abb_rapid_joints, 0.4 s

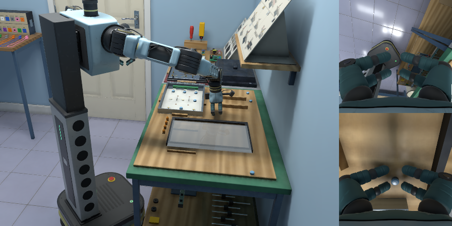R joints 75 57 -103 81 -104 61 -14, 517 -375 17, 10 -10 -99, -71 -71 0, 20, tips 19 -18 108, 19 18 108, -19 18 108, -19 -18 108. L joints 81 77 -98 125 -102 78 19, 373 289 113, 0 0 -100, 86 -51 0, 15, tips 19 16 109, 19 -15 109, -19 -15 109, -19 16 109. Torso joints 735. Base. Camera -547 -1335 777, 54 69 -47, 79 -61 2
T_ROB_R: MoveAbsJ [75.1,56.5,-102.9,81.1,-103.7,61.5,-14.1], vmax, fine, tool0;
T_ROB_R: g_MoveTo 19.6;
T_ROB_R: Set_thumb [18.6,-17.7,108.2];
T_ROB_R: Set_index [18.6,18.1,108.1];
T_ROB_R: Set_middle [-18.6,18.2,108.0];
T_ROB_R: Set_ring [-18.6,-17.7,108.4];
T_ROB_L: MoveAbsJ [80.7,77.0,-97.7,125.3,-101.8,77.5,18.8], vmax, fine, tool0;
T_ROB_L: g_MoveTo 14.6;
T_ROB_L: Set_thumb [18.6,15.6,109.0];
T_ROB_L: Set_index [18.6,-15.2,109.1];
T_ROB_L: Set_middle [-18.6,-15.4,109.3];
T_ROB_L: Set_ring [-18.6,15.6,109.3];
Set_torso [735.0];
Set_base [0.0,0.0,0.0];

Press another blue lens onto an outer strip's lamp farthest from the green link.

T_ROB_R: MoveAbsJ [75.4,56.1,-103.9,80.7,-103.5,60.6,-14.0], vmax, fine, tool0;
T_ROB_R: g_MoveTo 17.9;
T_ROB_R: Set_thumb [18.6,-15.2,109.0];
T_ROB_R: Set_index [18.6,15.5,109.0];
T_ROB_R: Set_middle [-18.6,15.3,109.1];
T_ROB_R: Set_ring [-18.6,-15.2,109.2];
T_ROB_L: MoveAbsJ [80.6,77.0,-97.7,125.3,-101.8,77.5,18.8], vmax, fine, tool0;
T_ROB_L: g_MoveTo 14.9;
T_ROB_L: Set_thumb [18.6,15.8,109.1];
T_ROB_L: Set_index [18.6,-15.4,109.2];
T_ROB_L: Set_middle [-18.6,-15.6,109.4];
T_ROB_L: Set_ring [-18.6,15.8,109.5];
